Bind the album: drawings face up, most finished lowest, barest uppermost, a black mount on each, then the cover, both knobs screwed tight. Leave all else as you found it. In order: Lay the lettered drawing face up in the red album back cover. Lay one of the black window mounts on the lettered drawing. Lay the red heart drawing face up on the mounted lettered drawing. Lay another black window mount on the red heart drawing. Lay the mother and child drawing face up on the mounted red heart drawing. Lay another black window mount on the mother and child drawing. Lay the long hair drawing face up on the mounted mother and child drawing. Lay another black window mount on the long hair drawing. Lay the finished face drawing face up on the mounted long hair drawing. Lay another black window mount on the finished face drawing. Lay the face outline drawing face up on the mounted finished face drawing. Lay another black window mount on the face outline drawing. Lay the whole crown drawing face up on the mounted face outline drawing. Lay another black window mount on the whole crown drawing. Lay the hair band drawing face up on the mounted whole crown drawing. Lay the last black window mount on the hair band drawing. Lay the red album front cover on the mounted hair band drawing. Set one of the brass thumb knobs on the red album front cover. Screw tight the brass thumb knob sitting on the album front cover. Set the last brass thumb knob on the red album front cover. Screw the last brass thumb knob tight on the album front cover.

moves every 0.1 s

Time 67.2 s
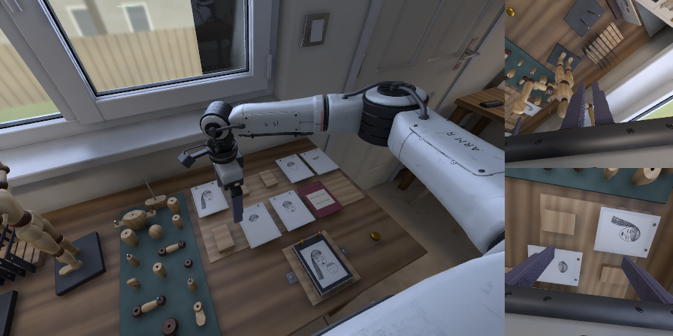C544 R484625342501600499458501591128e553545325 L369555288492594533402487513013e371527199

R460503527 L460551495493477494500
R467506523 L465554498493478494500
R479511516 L470557502493479495500
R489514509 L475560506494480496500e500508518
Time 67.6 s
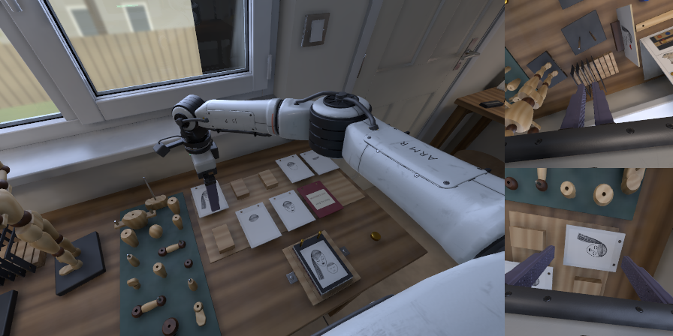C544 R467628352500600499458501591128e534548321 L351582286493598518403497476013e370532202

R496512505 L482561510495482496500
R499507502 L487558511496485496500
L493549509497490498500
L497535507499495500500
